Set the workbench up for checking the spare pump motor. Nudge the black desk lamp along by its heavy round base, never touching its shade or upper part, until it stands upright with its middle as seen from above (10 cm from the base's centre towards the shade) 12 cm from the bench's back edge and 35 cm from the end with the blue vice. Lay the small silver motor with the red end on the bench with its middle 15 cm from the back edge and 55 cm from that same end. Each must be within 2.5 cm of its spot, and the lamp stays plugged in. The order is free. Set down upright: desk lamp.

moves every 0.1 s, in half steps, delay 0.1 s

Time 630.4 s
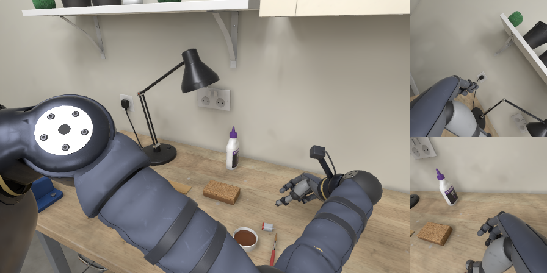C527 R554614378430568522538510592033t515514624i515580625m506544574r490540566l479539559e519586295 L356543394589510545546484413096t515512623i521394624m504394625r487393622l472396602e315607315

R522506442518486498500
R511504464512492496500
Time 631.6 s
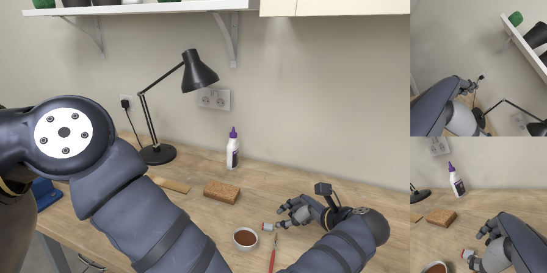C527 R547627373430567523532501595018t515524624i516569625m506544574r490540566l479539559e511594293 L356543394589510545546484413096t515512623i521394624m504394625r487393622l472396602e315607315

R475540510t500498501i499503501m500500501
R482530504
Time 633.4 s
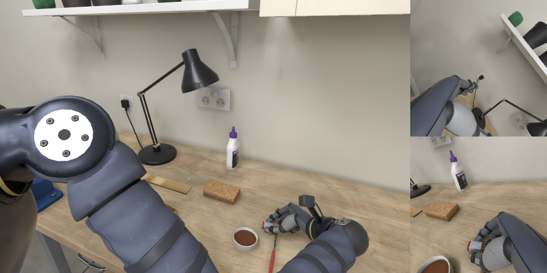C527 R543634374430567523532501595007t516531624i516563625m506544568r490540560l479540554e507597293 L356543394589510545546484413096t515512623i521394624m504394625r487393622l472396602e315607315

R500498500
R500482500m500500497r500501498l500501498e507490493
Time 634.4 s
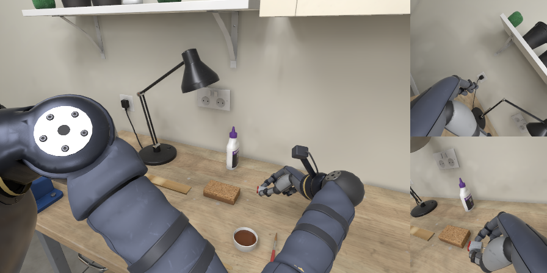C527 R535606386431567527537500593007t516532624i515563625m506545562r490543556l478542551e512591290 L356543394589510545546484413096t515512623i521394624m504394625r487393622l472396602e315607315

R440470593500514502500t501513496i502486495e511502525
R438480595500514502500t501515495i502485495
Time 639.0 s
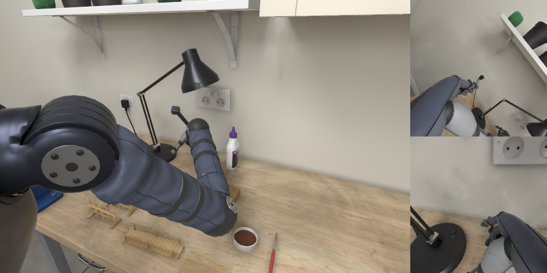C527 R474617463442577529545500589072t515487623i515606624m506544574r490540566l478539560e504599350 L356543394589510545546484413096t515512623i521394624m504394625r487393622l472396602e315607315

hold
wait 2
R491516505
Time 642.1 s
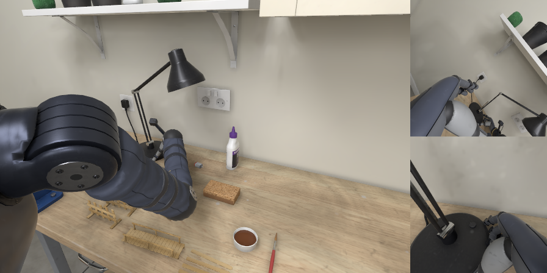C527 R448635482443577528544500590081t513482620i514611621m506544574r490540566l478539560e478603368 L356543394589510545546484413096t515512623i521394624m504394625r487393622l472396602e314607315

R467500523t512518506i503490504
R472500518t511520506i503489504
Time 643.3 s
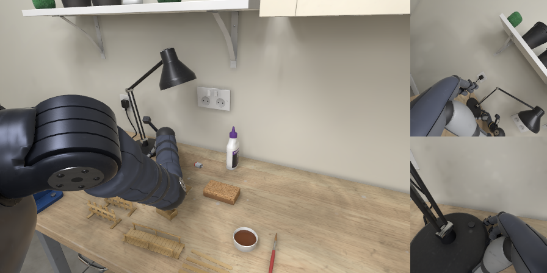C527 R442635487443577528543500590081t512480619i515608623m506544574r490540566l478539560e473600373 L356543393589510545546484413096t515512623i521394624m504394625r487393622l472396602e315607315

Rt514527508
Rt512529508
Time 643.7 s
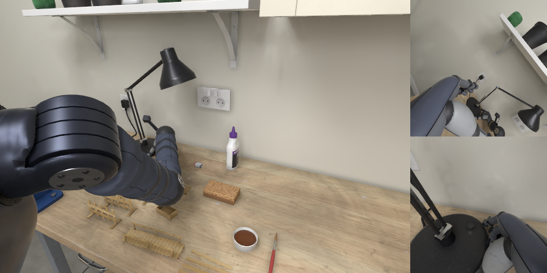C527 R442635488443577527543500590081t511479619i515606624m506544574r490540566l478539560e473600374 L356543393589510545546484413096t515512623i521394624m504394625r487393622l472396602e315607315

R502496500t515534507i501483504
R514488488t515535507
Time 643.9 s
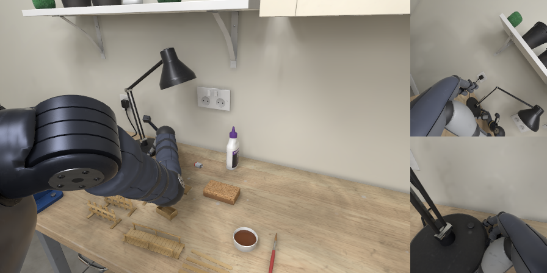C527 R442635488442577527543500590080t513480620i516606623m506544574r490540566l478539560e473600373 L356543393589510545546484413096t515512623i521394624m504394625r487393622l472396602e315607315

R531470476t513535507
R543450464i501485503
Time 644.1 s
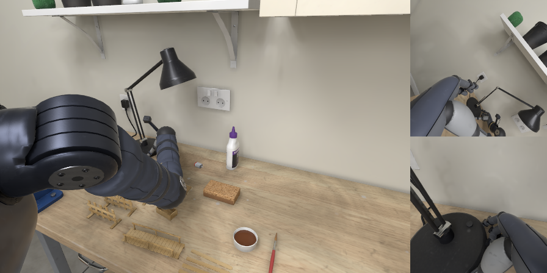C527 R444634486443577527543500590069t518489623i516603625m506544574r490540566l478539560e477602370 L356543394589510545546484413096t515512623i521394624m504394625r487393622l472396602e314607315

R544432450t507521502i501494501e561506459
R541428432t493486499i499511498
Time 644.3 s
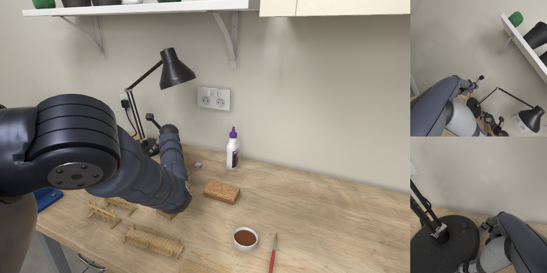C527 R448627482443577529544500590039t526513627i516590627m506544574r490540566l478539560e483603366 L356543394589510545546484413096t515512623i521394624m504394625r487393622l472396602e314607315

R531428419t490476497i499514497
R517434415t491478496i499511497
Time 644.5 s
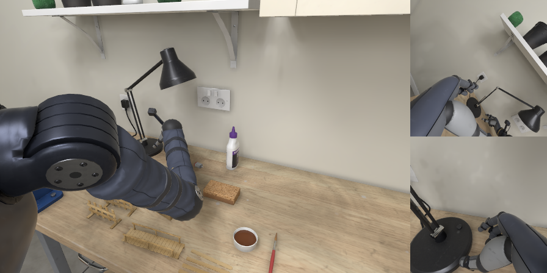C527 R453619474443577529545499589051t522505627i516598626m506544574r490540566l478539560e489603360 L356543394589510544546484412096t515512623i521394624m504394625r487393622l472396602e315607315

R498446424t496488497
R483458438
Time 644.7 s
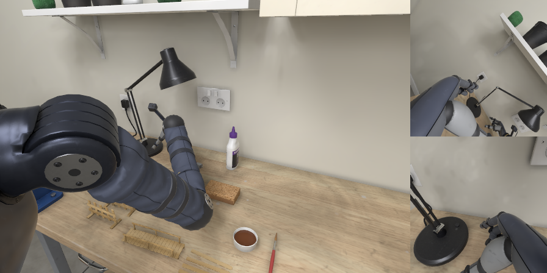C527 R454613465443577529545499589067t516491624i515603625m506544574r490540566l478539560e493604355 L356543394589510544546484412096t515512623i521394624m504394625r487393622l472396602e315607315

R480472454t499498499
R484484470
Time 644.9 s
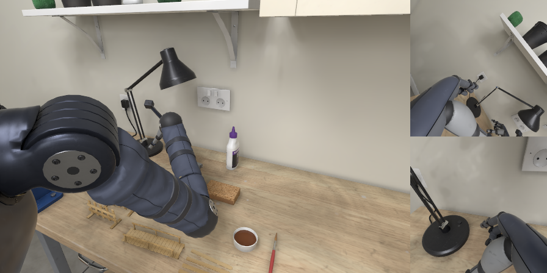C527 R452609459443577529545499589071t516488623i515604624m506544574r490540566l478539560e494605352 L356543394589510544546484412096t515512623i521394624m504394625r487393622l472396602e315607315

R492492485
hold
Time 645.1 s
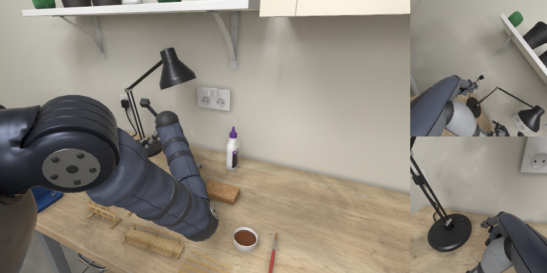C527 R450607456443577529545500589071t515488623i515604624m506544574r490540566l478539560e494605351 L356543394589510545546484413096t515512623i521394624m504394625r487393622l472396602e315607315

hold
hold
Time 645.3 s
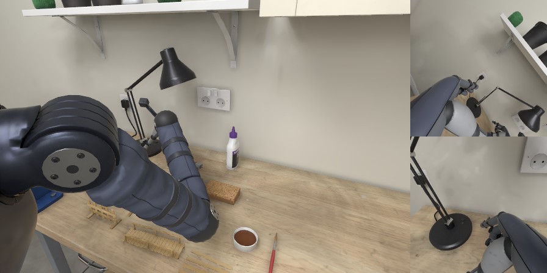C527 R450607456443577529545500589071t515488623i515604624m506544574r490540566l478539560e494605352 L356543394589510545546484413096t515512623i521394624m504394625r487393622l472396602e315607315

R500500500
hold
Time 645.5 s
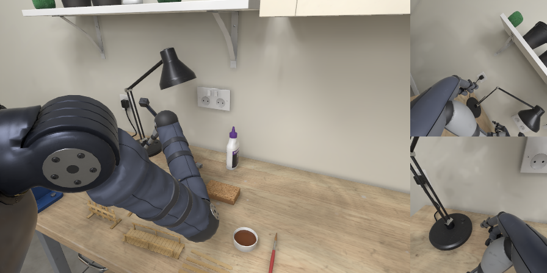C527 R450607456443577529545500590071t515488623i515604624m506544574r490540566l478539560e494605352 L356543394589510545546484413096t515512623i521394624m504394625r487393622l472396602e315607315

hold
hold
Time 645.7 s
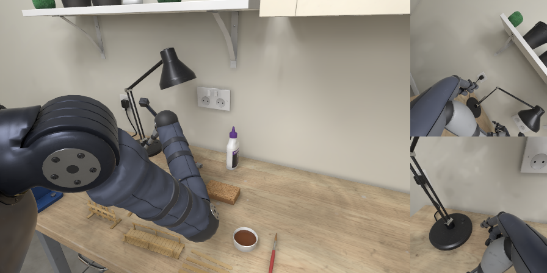C527 R450607456443577529545500590071t515488623i515604624m506544574r490540566l478539560e494605352 L356543394589510545546484413096t515512623i521394624m504394625r487393622l472396602e315607315

hold
hold
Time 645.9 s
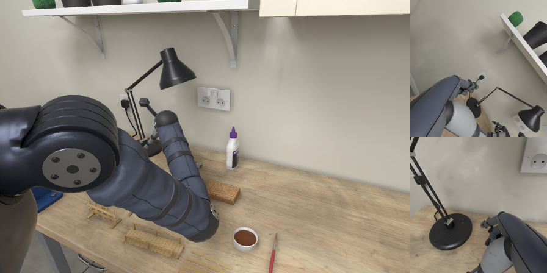C527 R450607456443577529544500590071t515488623i515604624m506544574r490540566l478539560e494605352 L356543394589510545546484413096t515512623i521394624m504394625r487393622l472396602e315607315

hold
hold
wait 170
done
